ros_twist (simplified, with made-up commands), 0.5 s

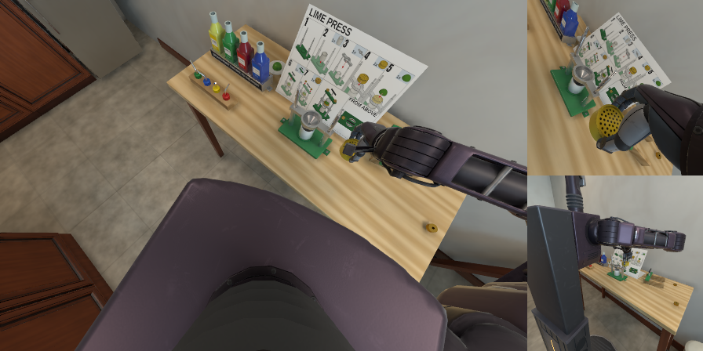R 399 -94 220, 0 1 -100, 98 21 0, 53, tips 13 5 104, 20 70 105, 5 70 105, -8 35 48, -18 35 43. Base. Camera 97 21 640, 28 14 -95, 45 -89 0

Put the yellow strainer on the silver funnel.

twist: {linear: {x: 0.090, y: 0.158, z: 0.103}, angular: {x: 0.00, y: 0.00, z: -0.30}}
gripper: {position: 0.038}
thumb: {thumb_x: 0.000, thumb_y: 0.000, thumb_z: 0.000}
index: {index_x: 0.000, index_y: 0.000, index_z: 0.000}
middle: {middle_x: 0.000, middle_y: 0.000, middle_z: 0.000}
ring: {ring_x: 0.000, ring_y: 0.000, ring_z: 0.000}
little: {little_x: 0.000, little_y: 0.000, little_z: 0.000}
cmd_vel: {linear: {x: 0.000, y: 0.000}, angular: {z: 0.000}}
